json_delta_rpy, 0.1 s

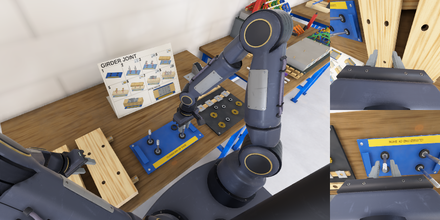R 363 -182 75, 0 0 -100, -3 100 0, 30. L 429 252 97, 11 -42 -90, 5 91 -42, 42. Base. Camera 43 192 760, 51 -41 -76, -59 -80 3

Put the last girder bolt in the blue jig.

{"right": {"position": {"x": 0.2, "y": -0.3, "z": 9.7}}}
